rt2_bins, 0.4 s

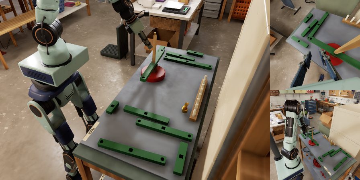R 368 364 168, 36 38 -85, 73 -68 0, 34. Base. Camera 745 -622 707, -32 70 -64, 91 41 -1

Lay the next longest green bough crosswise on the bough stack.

0 155 179 122 121 135 73 193 128 128 128
